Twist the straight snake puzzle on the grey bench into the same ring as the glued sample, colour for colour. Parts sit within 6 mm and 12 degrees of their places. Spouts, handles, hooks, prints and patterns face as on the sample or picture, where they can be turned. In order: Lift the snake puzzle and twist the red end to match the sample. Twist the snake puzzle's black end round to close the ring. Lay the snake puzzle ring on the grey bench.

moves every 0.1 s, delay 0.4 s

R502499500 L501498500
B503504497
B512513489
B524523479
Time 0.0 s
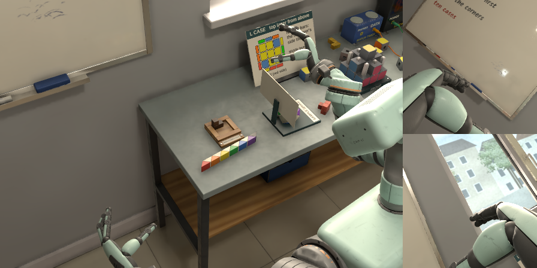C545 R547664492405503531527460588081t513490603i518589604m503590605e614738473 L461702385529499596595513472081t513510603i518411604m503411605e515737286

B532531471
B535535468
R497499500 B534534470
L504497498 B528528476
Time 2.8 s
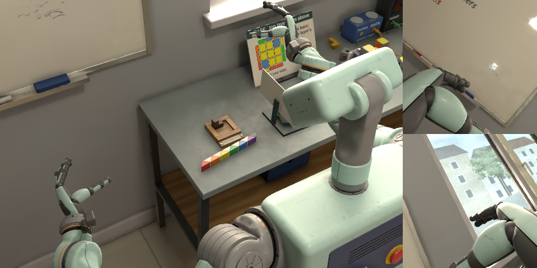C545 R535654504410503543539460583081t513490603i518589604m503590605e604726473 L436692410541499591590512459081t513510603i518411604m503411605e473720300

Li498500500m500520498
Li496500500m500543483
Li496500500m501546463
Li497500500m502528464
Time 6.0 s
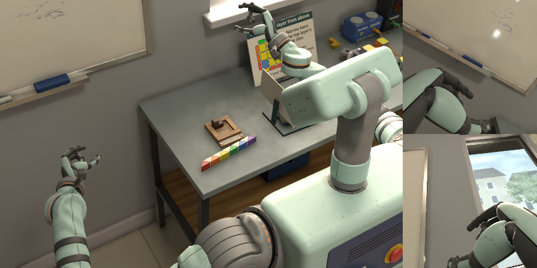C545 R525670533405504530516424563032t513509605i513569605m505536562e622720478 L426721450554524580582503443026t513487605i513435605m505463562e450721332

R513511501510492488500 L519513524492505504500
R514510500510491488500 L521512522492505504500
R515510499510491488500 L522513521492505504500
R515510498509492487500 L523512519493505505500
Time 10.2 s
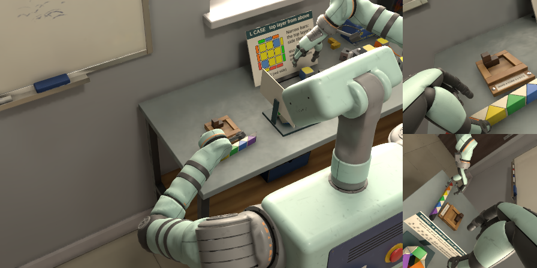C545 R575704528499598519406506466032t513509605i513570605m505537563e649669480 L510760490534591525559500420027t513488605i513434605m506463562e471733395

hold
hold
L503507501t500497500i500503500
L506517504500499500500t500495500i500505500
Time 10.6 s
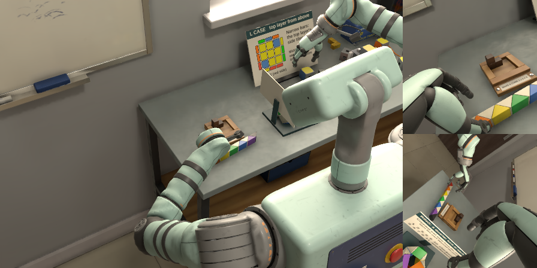C545 R575704528499598519406506466032t513509605i513570605m505537563e649669481 L509758489534591525559500419027t513488605i513434605m506463562e470733395

L507520505t500495500
L507519504t500495500i500505500
L506513503t500495500i500505500
L503507501t500496500i500505500
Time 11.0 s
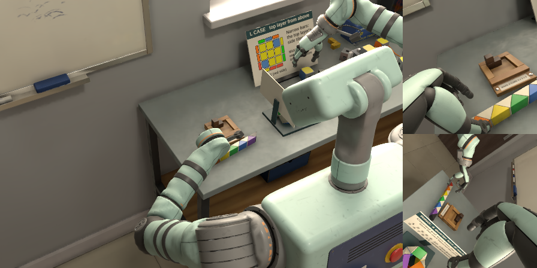C545 R575704527499598519406506466032t513509605i513570605m505537563e649669480 L510760489534591525559500419026t513487605i513434605m506463562e471734395

L501503500t500495500i500505500
L500500499t500495500i500505500
Lt500495500i500505500
Lt500495500i500505500
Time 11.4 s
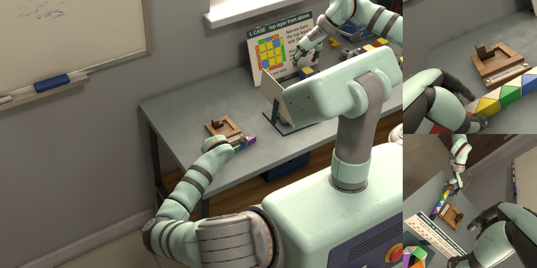C545 R575704528499598519406506466032t513509605i513570605m505537563e649669481 L513769492534591525559500419016t513480605i513442605m506463562e476736396

Lt499500500
Lt500495498i501505498
Lt500490497i501509497m500500497
Lt501486496i502511496
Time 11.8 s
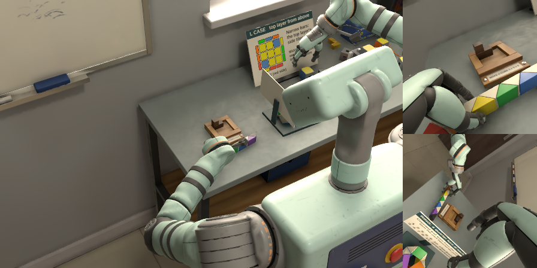C545 R575704528499598519406506466032t513509605i513570605m505537563e649669481 L513769492534591525559500420008t513476605i513447606m506463562e476736396

hold
Li502512496m500500497
R499498498 L500497499
R497498498499499501500 L500490499m500500497e496495504
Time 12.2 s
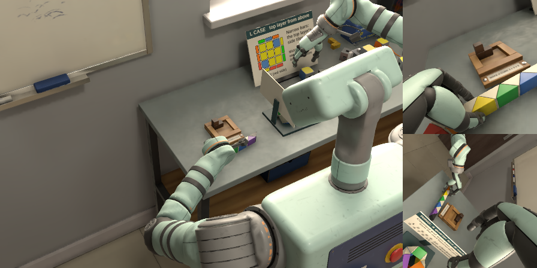C545 R575704528499598519406506466032t513509605i513570605m505537563e649669481 L513769492534591525559500420007t513475604i513448605m506463562e476736396

R494499497499497501500 L499481499
R491499496499495502500 L499474500500501500500m500500497
R488499495499494504500 L500471502501503500500
R483500492497491506500 L500468509505506500500
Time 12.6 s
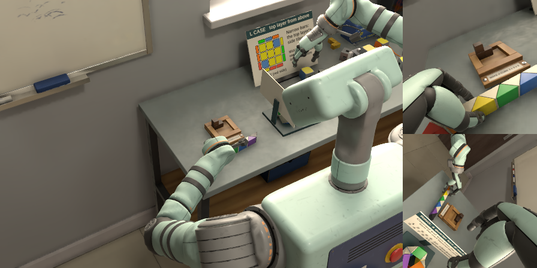C545 R575704527499598519406506466032t513509605i513570605m505537563e648670481 L513769492534591525559500420006t513474604i513449605m506463558e475735397

R478502490496488507500 L500468516508510501500m500499498
R477502491497487508500 L500473519510512502500
R478501491497488508500 L500479518512512501500
R481501490497489507500 L500481515513512500500
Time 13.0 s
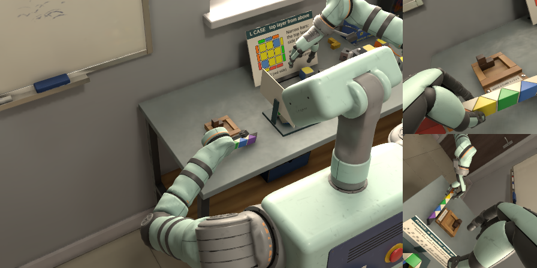C545 R571704526494598517409502460032t513509605i513570605m505537563e646671482 L513759493534591525558500418006t513474604i513449605m506463555e473733399

R483501490498490507500 L499481512514512500500
R484500491498491507500 L500482509514512501500
R484500491498492507500 L500483506514511501500
R484500491498492506500 L501483505514510500500
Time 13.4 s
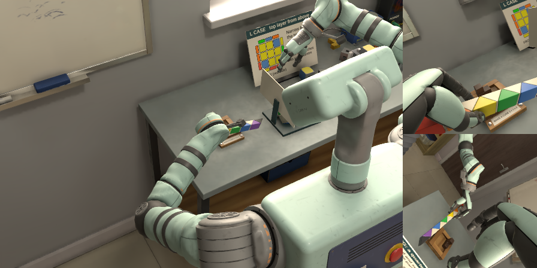C545 R560706522479597508420488442032t513509605i513570605m505537563e638676486 L513747502538586533541516410006t512474604i513449605m506462553e469726402

R485500491498491506500 L500483504514510500500
R485500491498491507500 L501482503515510500500
R485501491498492507500 L501482501515510500500
R486500490498492507500 L501483500515510501500t503487496
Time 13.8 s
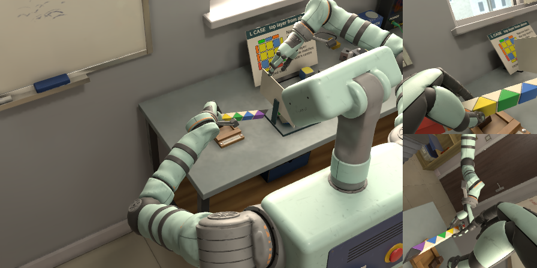C545 R552706519468595501430478432032t513509605i513570605m505537563e632679488 L514740507544579543524536410006t512474604i513449605m506462553e465723401

R486500490498492507500 L501483500515510501500
R486500490498492507500 L502482499515509500500
R486500490498492507500 L501482498515509500500
R485500490498492507500 L501481497515510500500
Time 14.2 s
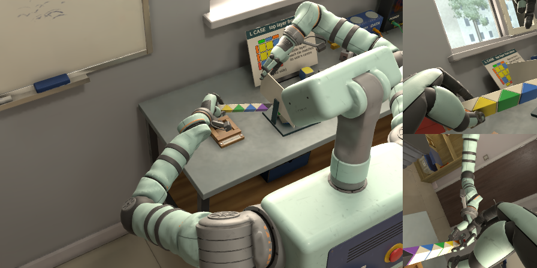C545 R546707516460592494441470425032t513509605i513570605m505537563e628682488 L514733509550570551512553416006t512474604i513449605m506462553e463721401

R485500490498493506500 L500482495515510500500
R486500489498493506500 L502482493514510500500
R487500489498493507500 L504482491513510500500
R490500491498495506500 L506486489511510500500
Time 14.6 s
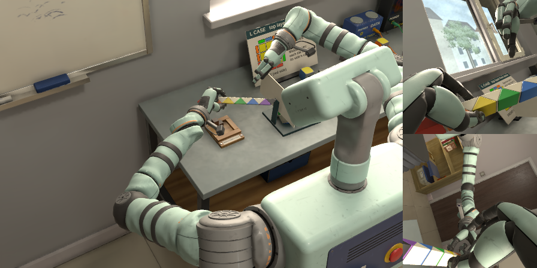C545 R539708512452586486455461419032t513509605i513570605m505537563e622685489 L515726509557558558500571430006t513474604i513449605m506462553e459716401

R493499493499496504500 L506490490508508500500
L504494494504504500500
R499499497
R500499498500500500500
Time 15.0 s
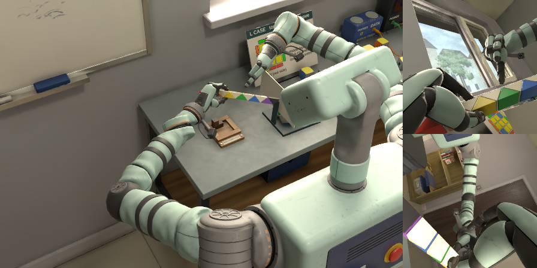C545 R532708507445580476470454416032t513509605i513570605m505537563e614688489 L516717507567544560489585449006t513474604i513449605m506462553e456709403

hold
hold
hold
hold
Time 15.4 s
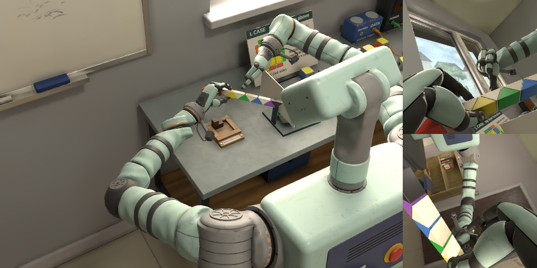C545 R530708506443578474473453416032t513509605i513570605m505537563e612688489 L518716505570541559486588455006t513474604i513449605m506462553e456708403

R501498498 L501498498
R502498498
L501498499
hold
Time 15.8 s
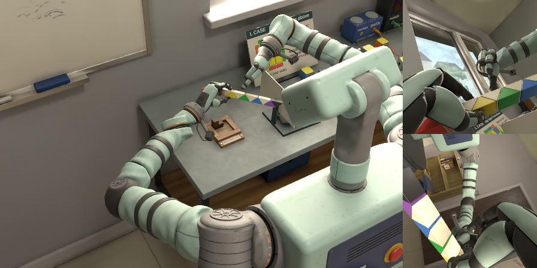C545 R530708506443578474473453416032t513509605i513570605m505537563e612688489 L518716505570541559486588454006t513474604i513449605m506462553e456708403

hold
hold
R498505497501498504500t500505500i500495500
R495510496503497507500
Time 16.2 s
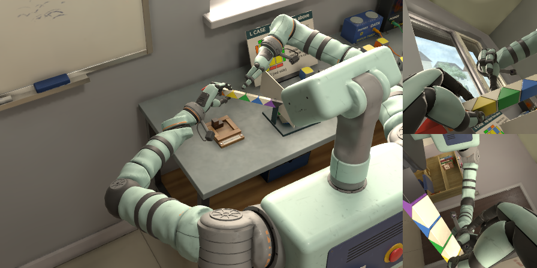C545 R531708506443578474473453416032t513509605i513570605m505537563e612688489 L518716505570541559486588454006t513474604i513449605m506462553e456708403

R493511496502498505500t500505500i500495500
R492510495501498503500t500504500i500495500
R494507495t500504500i500495500
R497503496t500504500i500495500
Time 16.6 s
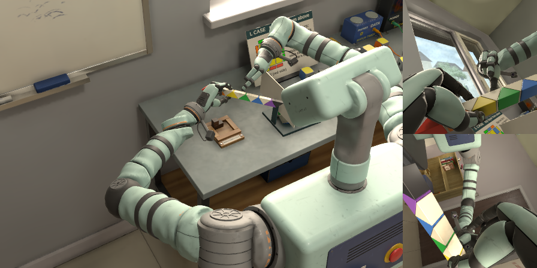C545 R530710506441576474477453415029t513511605i513567605m505537563e612689489 L518716505570541559486588454006t513474604i513449605m506462553e456708403

R499501497t500504500i500495500
R500499498t500505500i500495500
Rt500505500i500495500
Rt500505500i500495500
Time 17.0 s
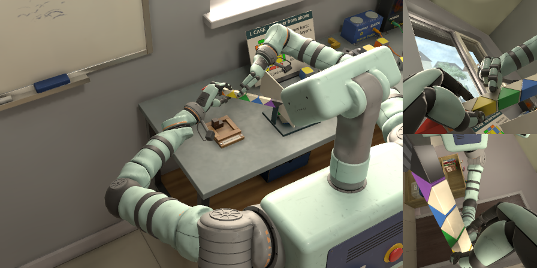C545 R527715505438574474481453414020t513517605i513561605m505537563e609693489 L518716505570541559486588454006t513474604i513449605m506462553e456708403

Rt500501500i500498500 Lt504488496
Rt500505498i501494498m500500499
Rt500510497i501489497m500500497
Rt500513496i501488496
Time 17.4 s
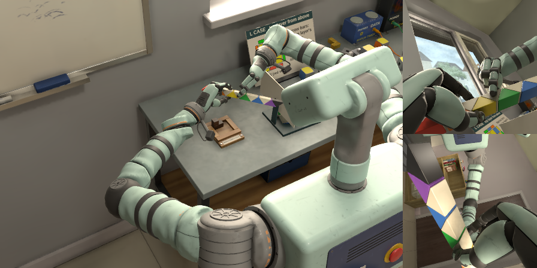C545 R527715505438574474481453414014t513521605i513557606m505537563e609693489 L518716505570541559486588454006t513474604i513449605m506462553e456708403

Rt501512497m500500497
Rt501512497i502488496m500500497
Lt501491497i501509497
Rm500500497 Lt500497499i500503499
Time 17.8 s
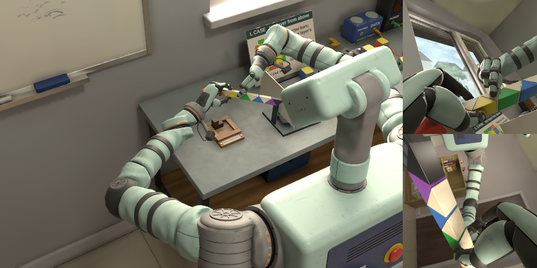C545 R527715505438574474481453414012t513522604i513555605m505537560e609693489 L518716505570541559486588454006t514474604i513449605m506462553e456708403

R501499499 L501498499501501500500t500501500i500499500
R501499499501501500500 L501498500i500499500
R501498499i501488497m500500498 L501499500t501501500i500498500
R502498499 Lt501502500i500498500
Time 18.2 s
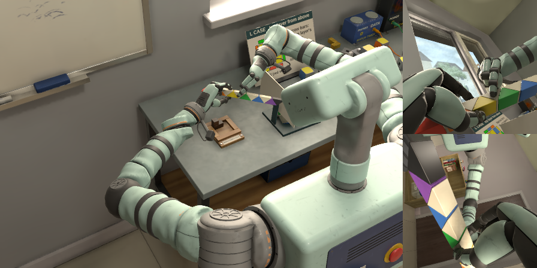C545 R527715505438574474481453414012t513522604i513555605m505537557e609693489 L518716505570541559486588454007t513475604i513449605m506462553e456708403

R502498500 L500498499t500506500i500494500m500500501
R503499502502500500500m500501498 L495495496502500500500t500511500i500489500m500501504
R503499504504500501500 L490492493503501500500t499513500i500486500m499500505
R500498505507500503500 L489491491502502498500m499500505
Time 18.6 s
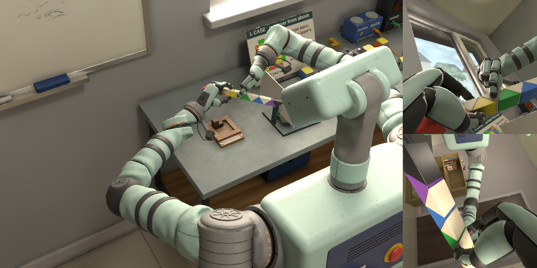C545 R527715505438574475480454414012t513522604i513555605m505537554e610693489 L518716505570541558486588455010t514477604i513446605m506462553e456708404

R497497506511499505500 L490492490501502496500m500500505
R496497504514497507500 L492494491499502494500m500501504
R496498500516495507500 L494494492498503493500m500501503
R496499498516494507500 L495495494498503492500
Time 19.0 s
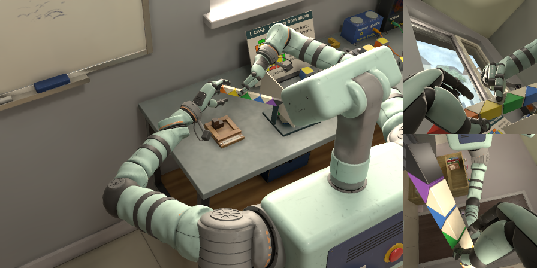C545 R527715508436574479481459411013t513522604i513555605m505538553e610692489 L515713503571538558486590458029t513489604i513432605m505462558e454707402

R497500498515493507500 L496495495498503492500
R499500498515493507500 L497495495497503492500
R500501498516494507500 L496495495497502492500
R501501499516493507500 L496495494497502492500
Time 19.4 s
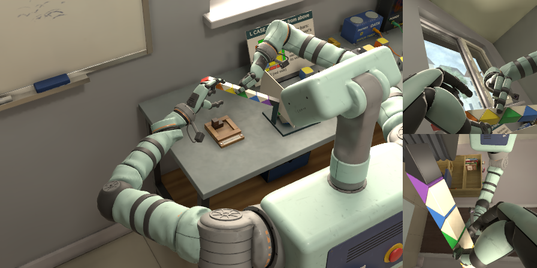C545 R525715509430571491491479403013t513522604i513555605m505538553e610690489 L512711500577532555494590456032t513491604i513431605m505463562e452707400

R502501500515493507500 L496496494497503492500
R502502500515493506500 L496496494497503492500
R503503500515493506500 L495496494497502492500
R504502499515492506500 L494496494497503492500
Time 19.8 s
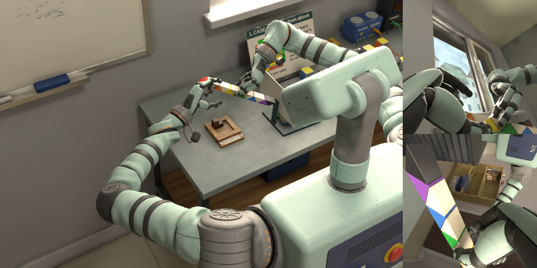C545 R524716510424564499501500400013t513522604i513555605m505538553e612690489 L510710499582526551502588453032t513491604i513431605m505464562e452707399

R504502500515492506500 L495497495497503492500
R504502500515492506500 L495498495497503492500
R504501500515492506500 L494498495496503492500
R505501500515492506500 L494499495496503493500
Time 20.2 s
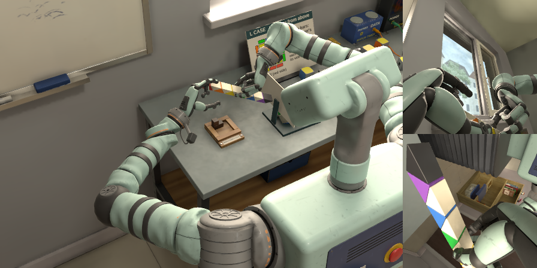C545 R525717510417556504511523403013t513522604i513555605m505538553e616690489 L508708496587518546511585448032t513491604i513431605m505464562e451707397

R506501499514492506500 L494500494496502493500
R505499499514491506500 L494501495496502492500
R504497499514491505500 L494503496496503492500
R503496498512493505500 L496505497496502494500
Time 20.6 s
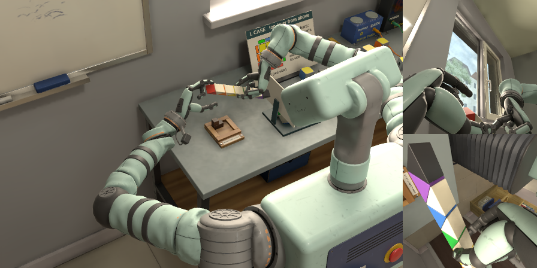C545 R526719511412547505520546414013t513522604i513555605m505538553e620690489 L505708494591509541518580442032t513491604i513431605m505464562e451707396

R502496496509494504500 L498504497497501496500
R501497497505496502500 L500502498499501498500
hold
hold
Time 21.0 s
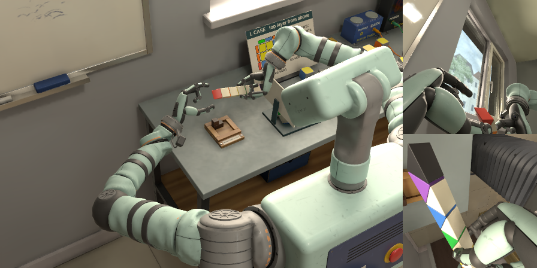C545 R528718511407537502525567430013t513522604i513555605m505538553e625689488 L503710493593501537525573436032t513491604i513431605m505464562e450709395

L500498499
L501498499t500497500i500503500
L506498500500499500500t500494500i500505500
L512498501500498500500i500505500
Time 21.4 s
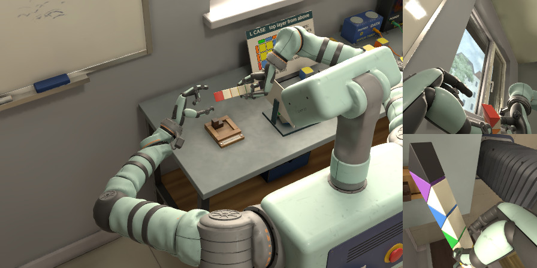C545 R528718511407536501526571434013t513522604i513555605m505538553e625689488 L502711492593499537526571435032t513491604i513431605m505464562e451709395

L515498503t500495500i500505500
L514499504t500496500i500505500
L510499503t500496500i500505500
L506498501t500496500i500505500
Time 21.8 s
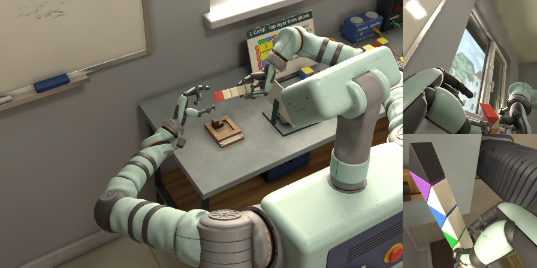C545 R528718511407536501526570434013t513522604i513555605m505538553e625689488 L505710493593500538527571435025t513487604i513435605m505464562e451710395

L503498499t500496500i500505500
Lt500496500i500505500
Lt500496500i500505500
Lt499500500i500502500
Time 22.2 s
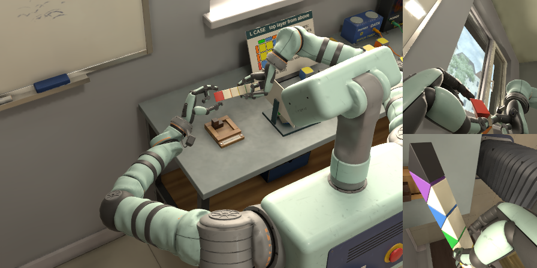C545 R528718511407536501526570434013t513522604i513555605m505538553e625689488 L509710495592499538527571435019t513483604i513440605m505464562e453712397

Lt500496499i500505499
Lt501491498i501509497m500500498
Lt501487497i501512496m500500497
hold
Lt501487497i502512497m500500497
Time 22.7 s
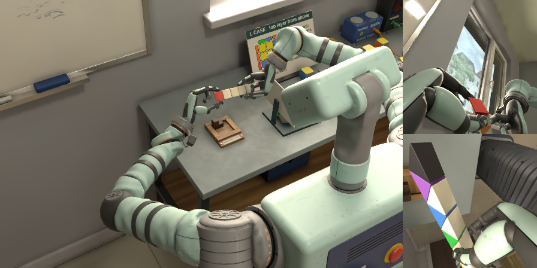C545 R528718511407536501526570434013t513522604i513555605m505538553e625689488 L510710495592499538527571435014t513480605i513444606m505464562e454712397

hold
R500498499500501501500 L500498500501499499500m500500497
R497497502501503504500 L497497504503496496500
R493497505502505507500 L494496508504493492500
R491497507502506510500 L492495510505490490500m500500498
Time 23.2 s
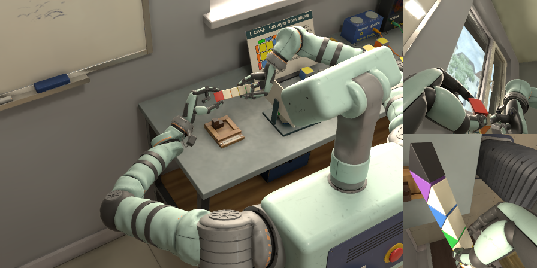C545 R528718511407536501526570434013t513522604i513555605m505538553e625689488 L510710495592500538527571435012t513479604i513446605m505463558e454712397

R489496508503507512500t499512497 L492495510505489488500
R489495508503508513500 L493494509505488487500
R489494507502509513500 L494493508505487486500m500499498
R489493506502509512500 L494493508505487486500
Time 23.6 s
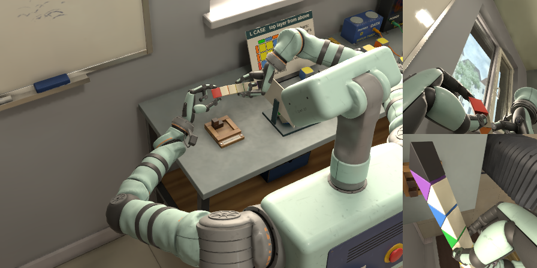C545 R526717514404526508515574434013t514522604i513555605m505538553e626693488 L507709499588488546540571443012t513479604i513445606m505463556e458718398

R489493506502509512500 L495493508504488487500
R489493505501508513500 L497492507504488486500
R489493504500508513500 L498491506504488486500
R490494503500508513500 L499492506503487486500
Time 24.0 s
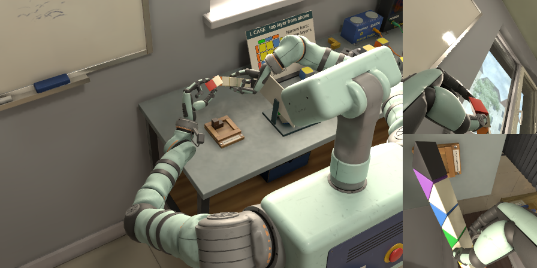C545 R521715518402510519495577436013t514522604i513555605m505538552e627698486 L504707503576470558560566455012t513479604i513445606m505463554e465726399

R490494502500508513500 L500492505502488486500
R492496501499507511500 L500493504501490488500
R494497499499505507500 L501495502501493491500
R498497497500500500500 L501496499500499498500
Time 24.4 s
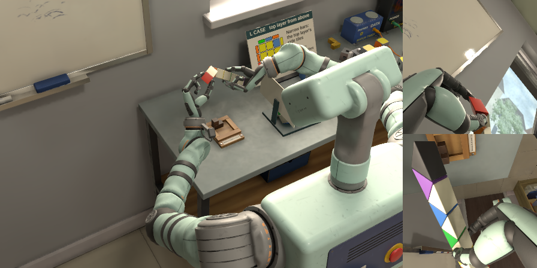C545 R517712521405492531473574439013t514522604i513555605m505538552e627705484 L501703507557453568579554471012t513478604i513445606m505462553e477733401

R501498496502495493500 L501497497499504506500
R503499494503492488500t498512497i502487496 L502498495500506511500
R505499493503491485500 L502499493500508513500
R507499492502490485500 L504501492499509513500
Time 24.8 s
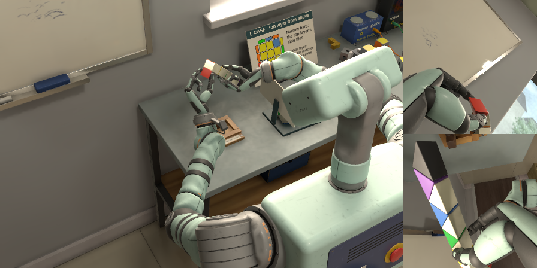C545 R514711522410481538460570440013t514522604i513555605m505538552e626711482 L501701509541445573589542481012t513478604i513445606m505462553e488737403

R507500491502490485500 L505501491499510512500
R507500491502490485500 L505502491498510512500
R507500490501489485500 L506502490498510512500
R507500489501489484500 L506501490498510512500
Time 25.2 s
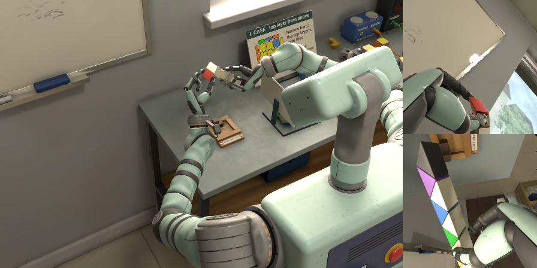C545 R516712520404496528480577440012t514522604i513555605m505538552e626704485 L502702507556453569579555473012t513478604i513445606m505462553e481735402

R507500489501490484500 L507500490498510512500
R507499488501490485500 L508499490498510513500
R507498488500490485500 L509498490497510512500
R506498490500491487500 L508498491497508510500
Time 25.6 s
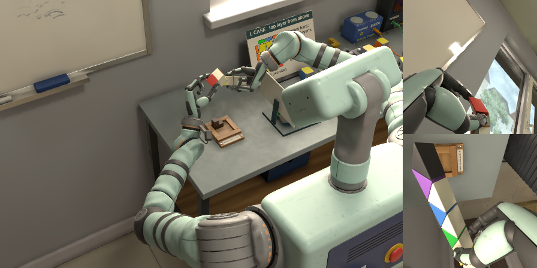C545 R520714515403521511510580441012t513522604i513555605m505538552e623692488 L506704502574469559561568459012t513478604i513445606m505462553e468728399

R504498491500493490500 L506498493498506508500
R502498494 L503499496499504505500
hold
hold
